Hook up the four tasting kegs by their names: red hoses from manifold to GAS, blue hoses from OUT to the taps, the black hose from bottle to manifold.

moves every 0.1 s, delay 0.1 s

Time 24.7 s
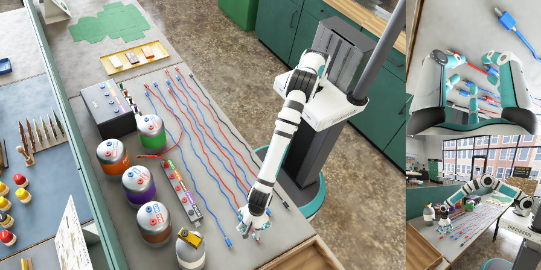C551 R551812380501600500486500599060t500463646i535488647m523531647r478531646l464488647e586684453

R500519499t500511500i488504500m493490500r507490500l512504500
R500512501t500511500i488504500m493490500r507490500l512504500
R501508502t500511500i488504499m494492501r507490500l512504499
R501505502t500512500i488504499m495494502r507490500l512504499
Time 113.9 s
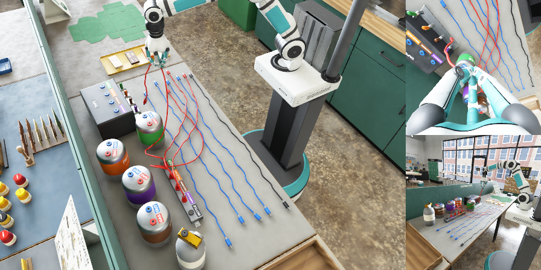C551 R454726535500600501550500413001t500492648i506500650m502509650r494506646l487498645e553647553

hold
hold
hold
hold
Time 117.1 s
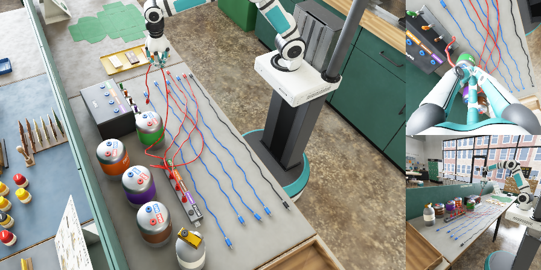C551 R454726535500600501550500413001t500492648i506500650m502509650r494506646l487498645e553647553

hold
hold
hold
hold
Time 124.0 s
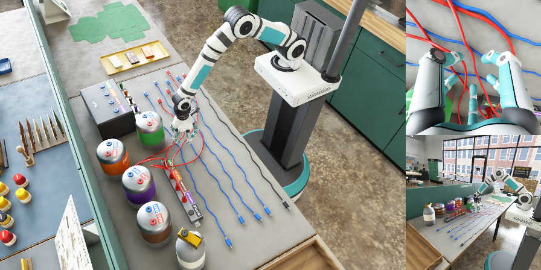C551 R478810498500600500487500401071t500454647i539487647m524533647r475535646l457486646e538670529

Rt500502500l502501500
hold
hold
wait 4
R501494501
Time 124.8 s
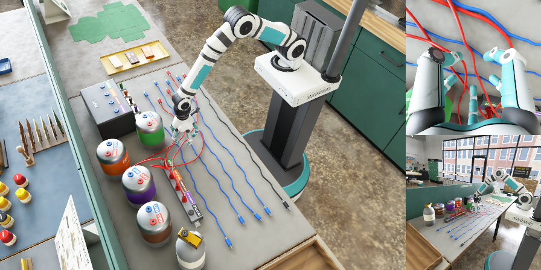C551 R478810498500600500487500401074t500455646i542486646m526536647r474537646l457486646e538670529

R500489502
R498482505
R496478510500499500500
R490477519500497500500
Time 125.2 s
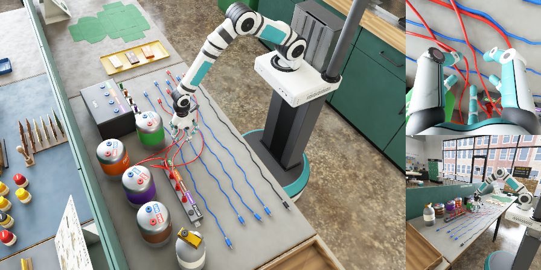C551 R477804499500600500487500401074t500455646i542486646m526536647r474537646l457486646e539667530

R484479528500496500500
R478484537500495500500
R475489543500494500500
R474494545500494500500
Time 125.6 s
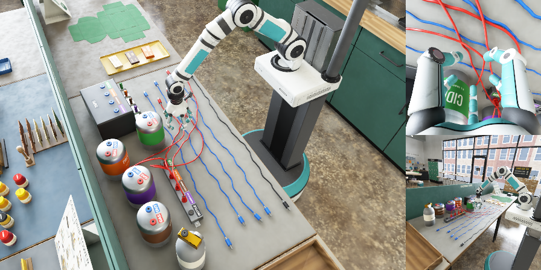C551 R468796515500600500495500400074t500455646i542486646m526536647r474537646l457486646e538663540

R474497545500494500500
R474500545500494500500
R474502545500494500500
R474505545500493501500
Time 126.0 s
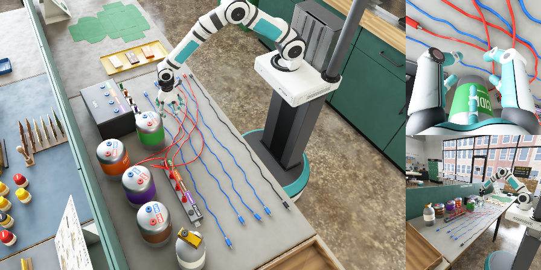C551 R458796532501600500504500400074t500455646i542486646m526536647r474537646l457486646e534666547

R475506544500493501500
R476508542501494500500
R478509539501495500500
R482508532500496501500
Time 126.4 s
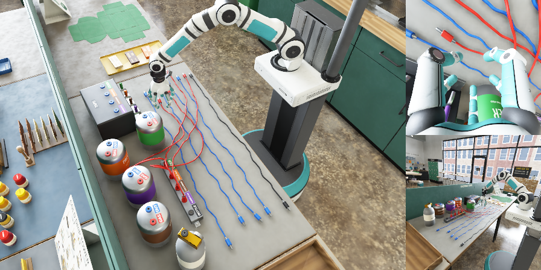C551 R446799551501600500514500401074t500455646i542486646m526536647r474537646l457486646e528673556

R487506524500497501500
R494504513
hold
hold
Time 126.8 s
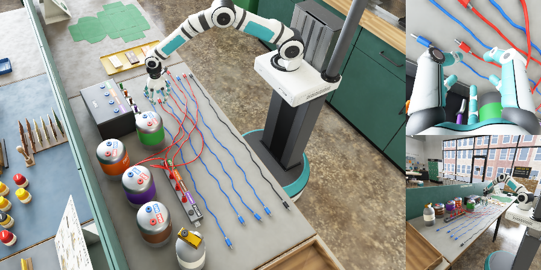C551 R441802560500600500517500402074t500455646i542486646m526536647r474537646l457486646e524679561

hold
hold
hold
R501498498
hold
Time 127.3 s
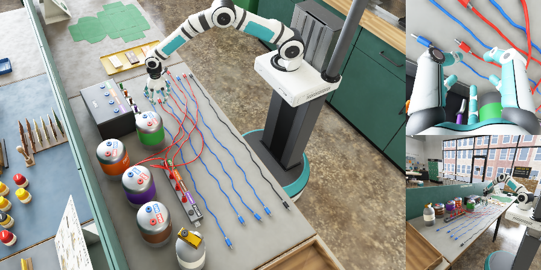C551 R441802560500600500517500401074t500455646i542486646m526536647r474537646l457486646e524679561

hold
hold
R504506502t500503500i497501500m498497500r502497500l503501500
R507514504t500506500i494502500m496494500r504495500l506502500
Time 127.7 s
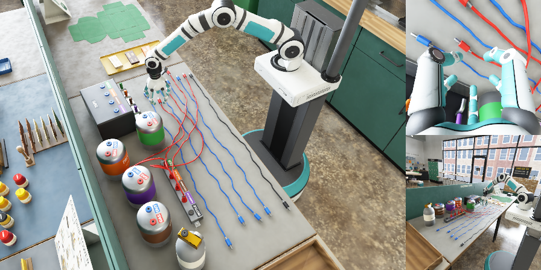C551 R441802559500600500517500401074t500455646i542486646m526536647r474537646l457486646e524679561

R508517505500501500500t500509500i491503500m494492500r505492500l509503500
R507516505t500511500i489504500m493491500r506491500l511503500
R507516504i492503500m496494500l508502500
R506517504500501500500t500505499i492503498m495493498r505493498l508502498
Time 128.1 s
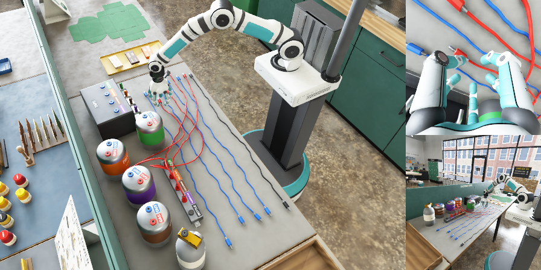C551 R444809561500600500516500401053t500465646i533489647m520528647r479528646l467489646e523681562

R504514503t500500501i499500500m499499500r501500500l501500500
R502511501t500502500i498501500m498498500r501498500l502501500
R502508500t500503499i495501499m497496499r503496499l504502499
R502507500t500513495i483505493m490486493r510486493l517506493
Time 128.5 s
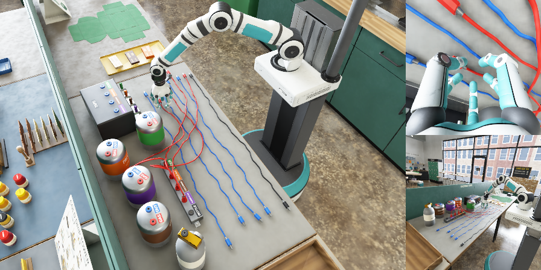C551 R446816562501600500515500401046t500468646i529491646m517524646r482525646l471490646e521684562

R501504500500500501500t500502501i499500501m500500501r500500501l501500501
R500503500t500502500i497501499m498497499r502497499l503501499
R497503499t500495503i508498504m505507504r496506504l492497504
R495504498
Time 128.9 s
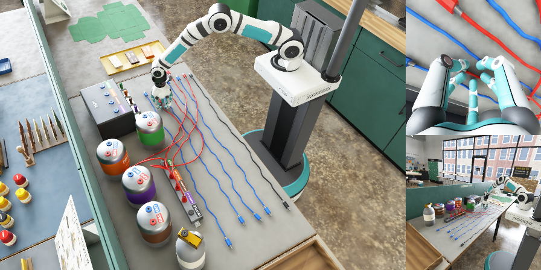C551 R445818562500600500515500401034t500474646i522492645m514519645r485520645l477493645e521686562

R496504498t500497501
R499503499
R501504500
Ri501499500m501501500
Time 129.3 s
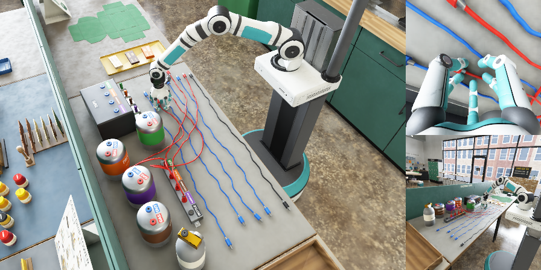C551 R444819561500600500515500401041t500471647i527492646m516523646r484523646l473491647e520689562

Ri501499501
Rr499501500
Ri501499501
Rm501501500
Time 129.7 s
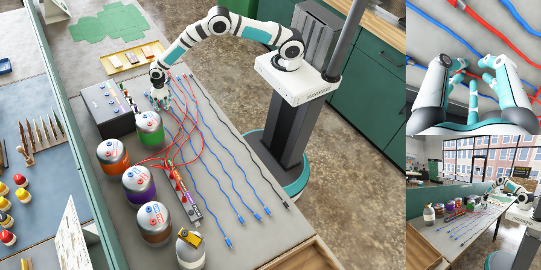C551 R444819561500600500515500401041t500471646i527491646m517523646r484523646l473491646e520689562

Rt500501500i500500501m500500501r500499500l501501500
Rt500505500i496501500m497496500r503496500l504502500
Rt500508500i493502500m495493500r505493500l508503500
Rt500511500i490503500m493491500r506491500l510503500
Rt500511500i489503500m493491500r507491500l511504500
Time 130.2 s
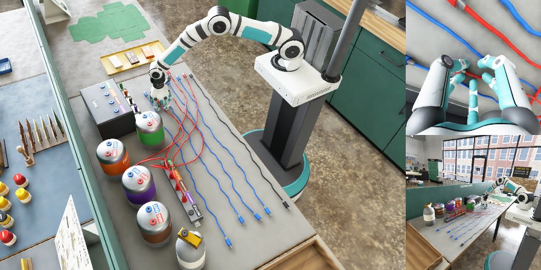C551 R443819561500600500515500401035t500475647i525492646m515521646r485521646l476492646e520689562

Rt500511500i489504500m493491500r506491500l511503500
Rt500505498i493502497m496494497r504494497l508502497
Rt500513492i483506489m488484489r511485489l520506488
Rt500521487i474508481m482477480r517476480l530509479
